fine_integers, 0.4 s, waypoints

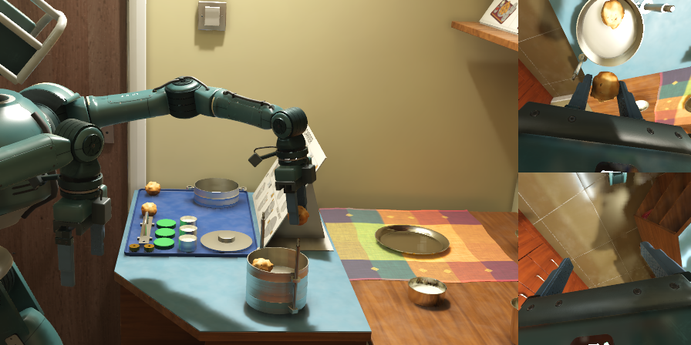R 333 -259 275, 1 1 -100, 0 100 1, 110. L 634 204 219, 16 -4 -99, 23 97 0, 40. Base. Camera 786 -1288 797, -15 94 -31, 98 18 5
33253,-25898,27462,-16,31359,105,11000,63372,20432,21908,3513,29550,-262,4019,0,0,0

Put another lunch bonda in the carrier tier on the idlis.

33240,-25907,27461,-14,31359,112,11000,63340,20486,14542,3549,29546,-277,3906,-23,2,0
